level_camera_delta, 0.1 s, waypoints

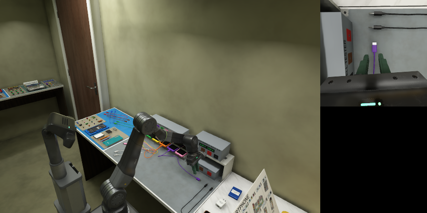R 251 951 1008, 21 96 -17, -63 0 -77, 24. Base. Camera 1013, 0 43 90, 100 -1 0

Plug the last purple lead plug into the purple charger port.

R512508486501509501500 B500499500
